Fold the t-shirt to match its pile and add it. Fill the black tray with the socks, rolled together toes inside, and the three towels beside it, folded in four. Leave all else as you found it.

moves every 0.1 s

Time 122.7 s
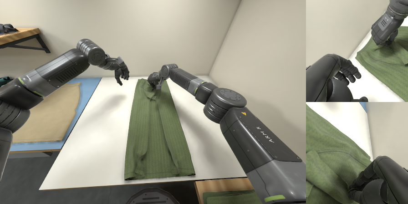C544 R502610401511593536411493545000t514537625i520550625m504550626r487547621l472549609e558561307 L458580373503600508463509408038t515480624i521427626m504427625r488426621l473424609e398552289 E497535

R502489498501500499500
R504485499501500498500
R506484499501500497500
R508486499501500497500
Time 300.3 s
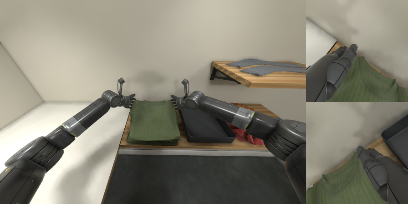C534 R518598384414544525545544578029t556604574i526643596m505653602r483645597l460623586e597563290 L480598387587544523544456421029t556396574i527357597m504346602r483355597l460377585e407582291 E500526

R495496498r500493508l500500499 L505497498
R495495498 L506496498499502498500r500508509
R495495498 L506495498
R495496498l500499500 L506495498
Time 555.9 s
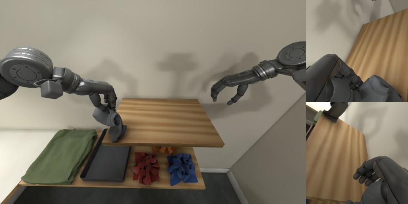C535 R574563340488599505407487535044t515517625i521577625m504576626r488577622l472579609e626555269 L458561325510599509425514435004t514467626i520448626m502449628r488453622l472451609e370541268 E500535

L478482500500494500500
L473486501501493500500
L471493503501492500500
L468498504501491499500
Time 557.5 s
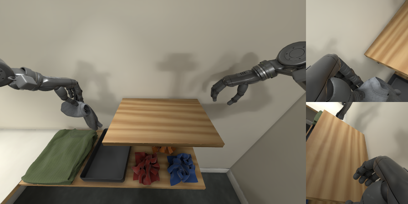C535 R574563340488599505407487535044t515517625i521577625m504576626r488577622l472579609e627555270 L419564340508598516456518412004t513467625i520448626m502449628r488453622l472451609e363549251 E500535

L494530517502497499500
L495532516502496499500e499503499
L496533515
L498531513501497500500
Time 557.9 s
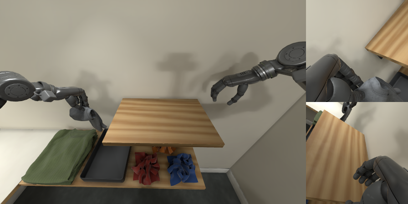C535 R574563340488599505407487535044t515517625i521577625m504576626r488577622l472579609e627555269 L417577347508598518460520411004t513467625i520448626m502449628r488453622l472451609e363551251 E500535

L499530511501497500500
L500529509
L501528509502499500500
L501528508
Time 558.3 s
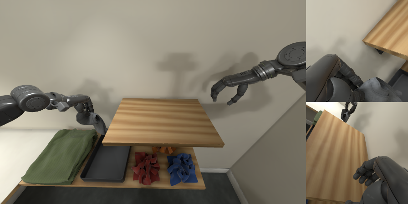C535 R574563340488599505407487535044t515517625i521577625m504576626r488577622l472579609e627555269 L417588350508598519462521410004t513467625i520448626m502449628r488453622l472451609e363553253 E500535

L501529508501499499500
L501529507501498499500
L501530507
L501529507501499500500
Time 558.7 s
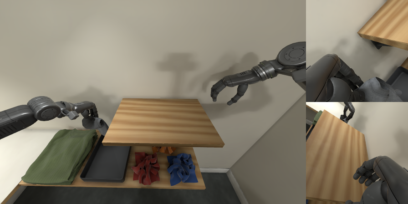C535 R574563340488599505407487535044t515517625i521577625m504576626r488577622l472579609e627555269 L418601354508597521464522409004t513467625i520448626m502449628r488453622l472451609e364555255 E500535

L501529507
L501530506501499500500e502503508
L501530505
L502528505502499500500
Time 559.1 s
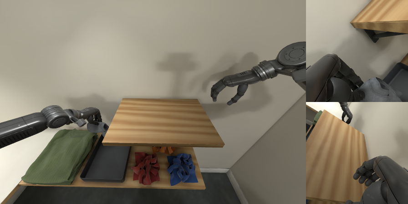C535 R574563340488599505407487535044t515517625i521577625m504576626r488577622l472579609e627555269 L419614357508597522465523409004t513467625i520448626m502449628r488453622l472451609e365557259 E500535

L502530505501498500500
L502530505501497499500
L502529504501496499500
L502529504501495500500
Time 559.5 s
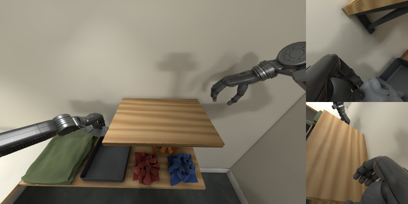C535 R574563340488599505407487535044t515517625i521577625m504576626r488577622l472579609e627555269 L419626359508597523469524408004t513467625i520448626m502449628r488453622l472451609e366561263 E500535

L502528504500495500500
L502526503500496500500
L502521503500496500500
L502517501
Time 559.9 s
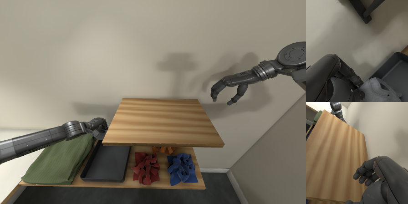C535 R574563340488599505407487535044t515517625i521577625m504576626r488577622l472579609e627555269 L420636361507597523474524406004t512467625i520448626m502449628r488453622l472451609e368566266 E500535

L501511501501498500500
L500506499
L500501499
hold
hold
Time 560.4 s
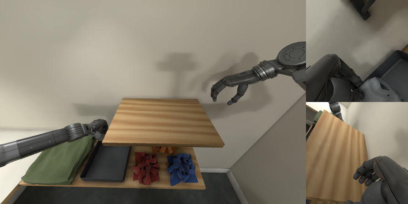C535 R574563340488599505407487535044t515517625i521577625m504576626r488577622l472579609e627555269 L420639361506597524475525406004t512467625i520448626m502449628r488453622l472451609e369569267 E500535

hold
hold
L501499499
hold
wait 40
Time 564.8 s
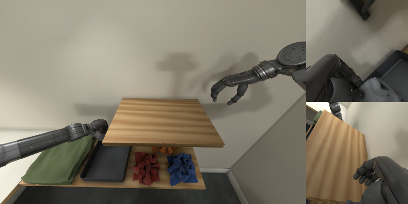C535 R574563340488599505407487535044t515517625i521577625m504576626r488577622l472579609e627555269 L421639361506597524475525406004t512467625i520448626m502449628r488453622l472451609e369569267 E500535

L501501499
L501503500
L501504500
L501504501
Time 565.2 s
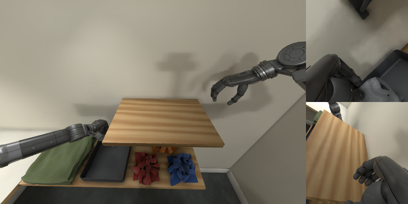C535 R574563340488599505407487535044t515517625i521577625m504576626r488577622l472579609e627555269 L421641362506597524475525406004t512467625i520448626m502449628r488453622l472451609e369570268 E500535

L502505500
L502505500500499501500
L501505500
L501504501
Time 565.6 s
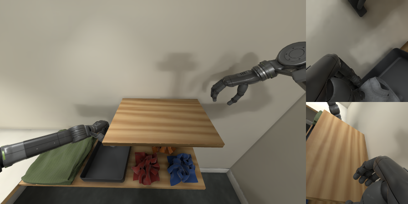C535 R574563340488599505407487535044t515517625i521577625m504576626r488577622l472579609e627555269 L421643362505597524475524406004t512467625i520448626m502449628r488453622l472451609e370571269 E500535

L501504501
L502504501e502500504
L501505501
L501504502500500500500
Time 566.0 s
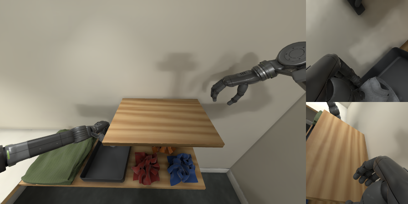C535 R574563340488599505407487535044t515517625i521577625m504576626r488577622l472579609e627555269 L422645363506597524475524406004t512467625i520448626m502449628r488453622l472451609e371572270 E500535

L501504501
L501504501
L501504502
L501504503
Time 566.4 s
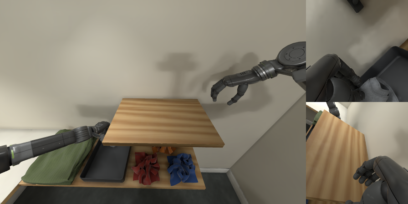C535 R574563340488599505407487535044t515517625i521577625m504576626r488577622l472579609e627555269 L423647364506597523475524406004t512467625i520448626m502449628r488453622l472451609e372573272 E500535

L501503503
L501503503
L501503504500501500500
L501503504
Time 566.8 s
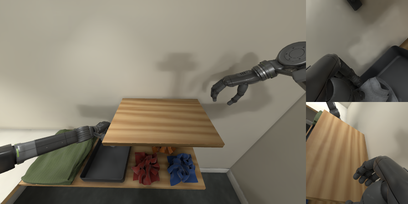C535 R574563340488599505407487535044t515517625i521577625m504576626r488577622l472579609e627555269 L423649366506597523475524406004t512467625i520448626m502449628r488453622l472451609e373574273 E500535

L501502504
L500503503
L501503503
L501502504
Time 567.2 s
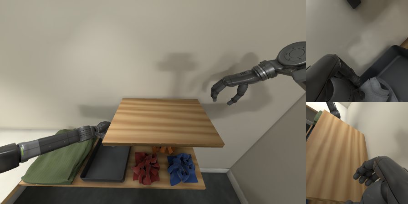C535 R574563340488599505407487535044t515517625i521577625m504576626r488577622l472579609e627555269 L423651368506597523474524406004t512467625i520448626m502449628r488453622l472451609e375575275 E500535

L501502504
L501503504
L501503504
L500503504
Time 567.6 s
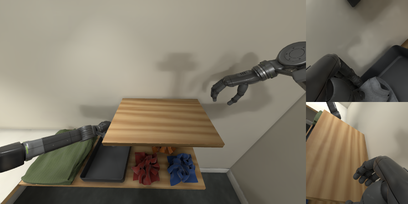C535 R574563340488599505407487535044t515517625i521577625m504576626r488577622l472579609e627555269 L424652370506597523474524406004t512467625i520448626m502449628r488453622l472451609e376576277 E500535

L500503503501501500500
L500503503
L500503503
L501503503
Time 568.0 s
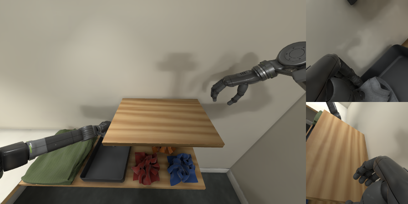C535 R574563340488599505407487535044t515517625i521577625m504576626r488577622l472579609e627555269 L424654371506597524473524407004t512467625i520448626m502449628r488453622l472451609e377577278 E500535

L501504503501500499500
L501503503
L500504503
L500503504501501500500
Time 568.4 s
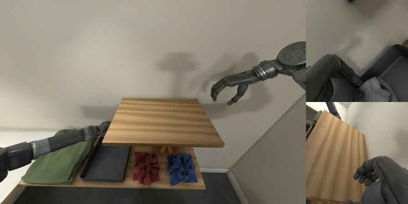C535 R574563340488599505407487535044t515517625i521577625m504576626r488577622l472579609e627555269 L424656373507597524474525407004t512467625i520448626m502449628r488453622l472451609e378579279 E500535

L500503504
L501503503501500500500
L500503503501500500500
L500503503
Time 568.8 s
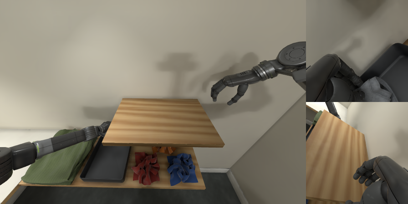C535 R574563340488599505407487535044t515517625i521577625m504576626r488577622l472579609e627555269 L425657374507597525473526407004t512467625i520448626m502449628r488453622l472451609e380580280 E500535

L500502503501500500500
L500501502501500500500
hold
hold
hold
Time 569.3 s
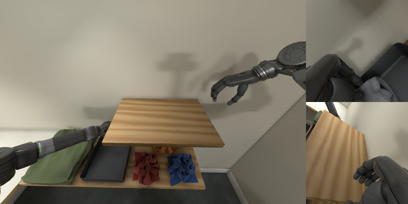C535 R574563340488599505407487535044t515517625i521577625m504576626r488577622l472579609e627555269 L425658376507596526472527408003t512467625i520448626m502449628r488453622l472451609e380581281 E500535

L500498497501500499500
L499497494502500499500
L499496491503500499500
L498495490503500499500
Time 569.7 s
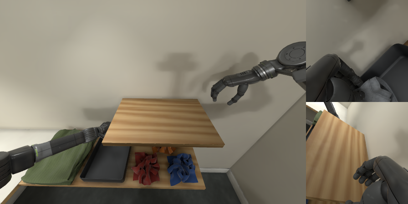C535 R574563340488599505407487535044t515517625i521577625m504576626r488577622l472579609e627555269 L425657373508595529473530409003t512467625i520448626m502449628r488453622l472451609e379583278 E500535

L499496489503500499500
L498497489504500499500
L499498489504500498500
L499499489504500498500
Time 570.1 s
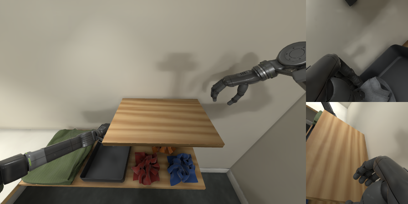C535 R574563340488599505407487535044t515517625i521577625m504576626r488577622l472579609e627555269 L424656370510594533473535410003t512467625i520448626m502449628r488453622l472451609e376586272 E500535

L498500489504500498500
L499501488505500499500
L498502488505500499500
L498503489504500499500
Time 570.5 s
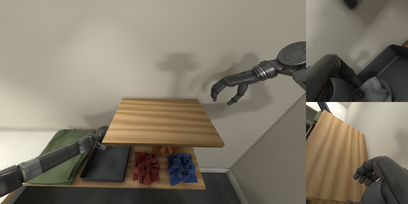C535 R574563340488599505407487535044t515517625i521577625m504576626r488577622l472579609e627555269 L424657366512592538474540412003t513467625i520448626m502449628r488453622l472451609e375591265 E500535

L498503490504500499500
L499503490504500498500
L499504490504500498500
L499505491504500499500
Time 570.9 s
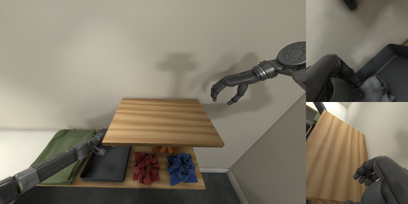C535 R574563340488599505407487535044t515517625i521577625m504576626r488577622l472579609e627555269 L423659362513589543475545415003t513467625i520448626m502449628r488453622l472451609e375596258 E500535

L499506492503500499500
L499507492503500499500
L498507493
L499507494502500500500
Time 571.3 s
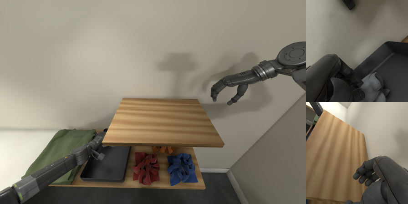C535 R574563340488599505407487535044t515517625i521577625m504576626r488577622l472579609e627555269 L422662360514587546475548416003t513467625i520448626m502449628r488453622l472451609e377602253 E500535

L499504496502500500500
L499504497
L499502498501500500500
L500500499
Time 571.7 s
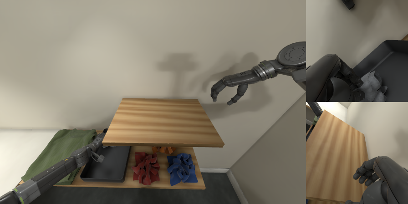C535 R574563340488599505407487535044t515517625i521577625m504576626r488577622l472579609e627555269 L422663359514587548475550417003t513467625i520448626m502449628r488453622l472451609e378605251 E500535

hold
hold
hold
L501499500495500501500i500515494
L502499501489500503500t504483494i501507497m502502496r499494500l498494502
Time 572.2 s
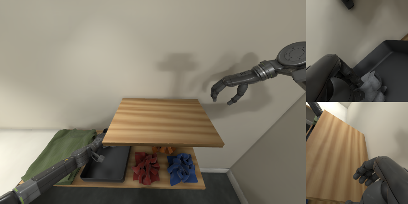C535 R574563340488599505407487535044t515517625i521577625m504576626r488577622l472579609e627555270 L423663359514588546474548416003t513467625i521448626m502449628r488453622l472451609e377603252 E500535

L500498501485499504500t503500498i500491500m501488498r499484501l498484502
L498499499484499504500t501512499i499482500m501483499r499477500l501477501
L497499498486500504500t501515500i499481499m501480500r500483500l501480499e495461531
L498498498487500504500t500514500i499483498m501486499r501492499l502489499
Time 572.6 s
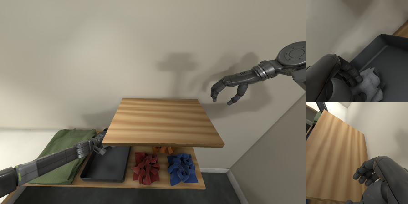C535 R574563340488599505407487535044t515517625i521577625m504576626r488577622l472579609e627555269 L423663358509596528473529408027t515475624i521433626m504433626r486432622l472430610e373587265 E500535

L499497498488500504500t500506500i500493499m500494499r501494499l501494499
L500496498488500503500t500501500i500499500m500499499
L500495499490500503500
L500493500493500502500
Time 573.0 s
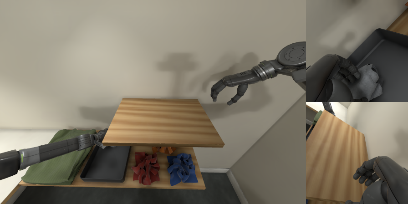C535 R574563340488599505407487535044t515517625i521577625m504576626r488577622l472579609e627555269 L422662358504599513472514405039t515480624i521426625m504426625r487427621l472424609e374577274 E500535

L500492501496500501500
L500490502498500501500
L500488502498500501500
L500487501
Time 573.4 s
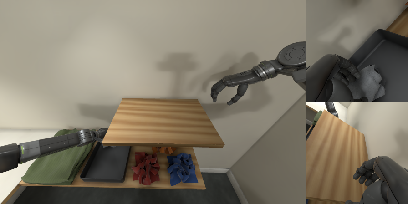C535 R574563340488599505407487535044t515517625i521577625m504576626r488577622l472579609e627555269 L422659358502600509472509404039t515480624i521427625m504426625r487426621l472424609e375573276 E500535

L498485499503500499500
L495484495507500498500
L492483492509500497500
L491483490509500497500
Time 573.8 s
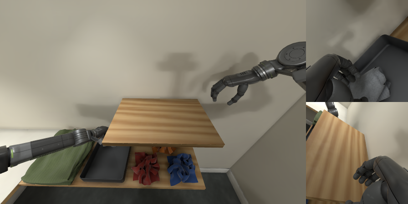C535 R574563340488599505407487535044t515517625i521577625m504576626r488577622l472579609e627555269 L420653358505599515472516405039t515480624i521427625m504426625r487426621l472424609e371572270 E500535

L490486488508500497500
L491489487507501498500
L492491486506501498500
L492491484505500498500
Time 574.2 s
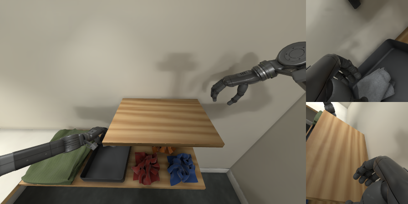C535 R574563340488599505407487535044t515517625i521577625m504576626r488577622l472579609e627555269 L417649354507597524472525407039t515480624i521427625m504426625r487426621l472424609e367572261 E500535

L491493482505500498500
L491495481505500499500
L495497486
hold
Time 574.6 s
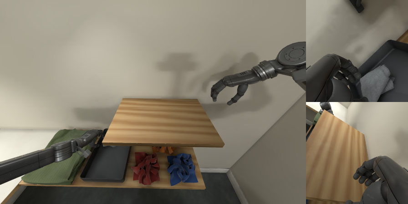C535 R574563340488599505407487535044t515517625i521577625m504576626r488577622l472579609e627555269 L414646348509595531473532409039t515480624i521427625m504426625r487426621l472424609e364572253 E500535

hold
L500500500
hold
hold
